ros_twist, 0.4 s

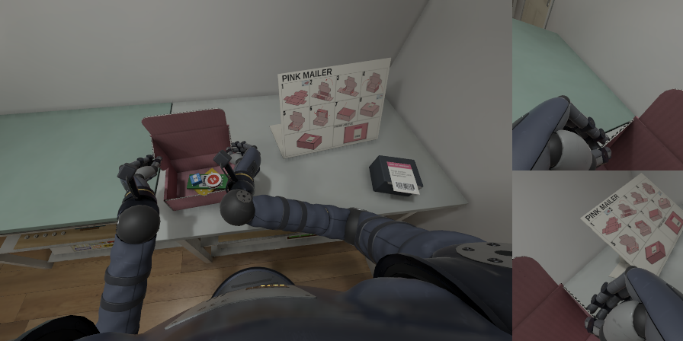R 489 -4 978, 80 44 -41, 48 -88 1, 1, tips 17 38 124, 22 55 126, 4 53 125, -12 55 121, -28 50 110. L 484 215 979, 84 -36 -41, -40 -92 -1, 0, tips 17 -37 125, 22 -53 126, 5 -51 125, -12 -63 121, -28 -49 110. Base. Head -9 56. Camera 117 -11 1412, 55 -9 -83, -16 -99 0

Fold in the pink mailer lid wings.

right_twist: {linear: {x: -0.029, y: -0.001, z: -0.064}, angular: {x: 0.19, y: -0.31, z: 0.01}}
right_gripper: {position: 0.000}
right_thumb: {thumb_x: 0.000, thumb_y: 0.000, thumb_z: 0.000}
right_index: {index_x: 0.000, index_y: 0.000, index_z: 0.000}
right_middle: {middle_x: 0.000, middle_y: 0.000, middle_z: 0.000}
right_ring: {ring_x: 0.000, ring_y: 0.000, ring_z: 0.000}
right_little: {little_x: 0.000, little_y: 0.000, little_z: 0.000}
left_twist: {linear: {x: -0.032, y: -0.002, z: -0.059}, angular: {x: -0.15, y: -0.34, z: -0.01}}
left_gripper: {position: 0.000}
left_thumb: {thumb_x: 0.000, thumb_y: 0.000, thumb_z: 0.000}
left_index: {index_x: 0.000, index_y: 0.000, index_z: 0.000}
left_middle: {middle_x: 0.000, middle_y: 0.000, middle_z: 0.000}
left_ring: {ring_x: 0.000, ring_y: 0.000, ring_z: 0.000}
left_little: {little_x: 0.000, little_y: 0.000, little_z: 0.000}
cmd_vel: {linear: {x: 0.000, y: 0.000}, angular: {z: 0.000}}
head: {pan: 0.00, tilt: 0.00}
